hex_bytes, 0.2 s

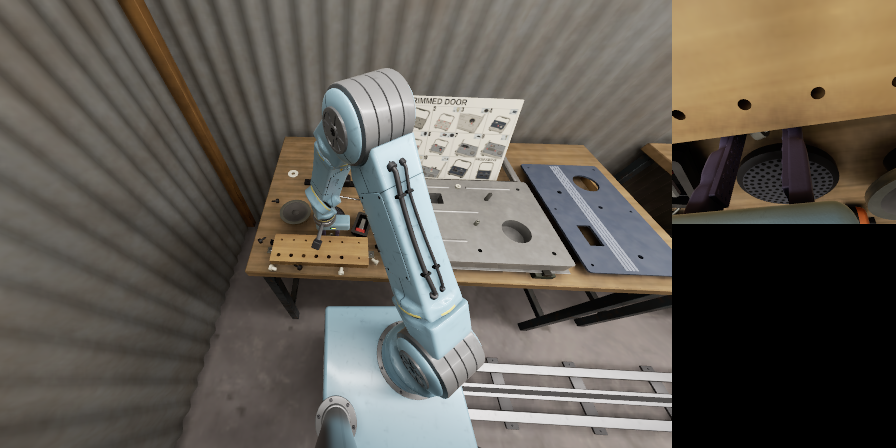R -34 646 409, 0 100 0, -100 0 1, 32. Base. Head 0 55. Camera 665, 0 82 57, 100 0 0

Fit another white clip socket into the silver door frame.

80580383D8008008008E3800800800800800
